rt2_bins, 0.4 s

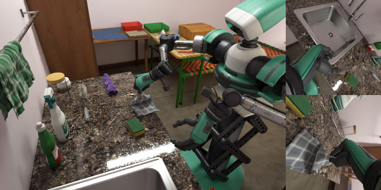R 501 -216 237, 1 -52 -85, 100 -2 3, 0, tips 14 35 125, 21 50 126, 1 51 125, -12 47 122, -28 49 109. L 518 239 343, 48 -66 -57, -42 -75 51, 40, tips 15 -19 125, 21 -74 125, 4 -75 125, -13 -75 121, -27 -77 109. Base. Camera 772 634 826, -26 -78 -57, -95 33 -1

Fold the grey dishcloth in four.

0 126 147 121 99 124 126 255 128 128 128 128 128 128 128 128 128 128 128 128 128 128 128 128 128 128 128 128 128 148 128 128 128 128 128 128 128 128 128 128 128 128 128 128 128 128 128 128
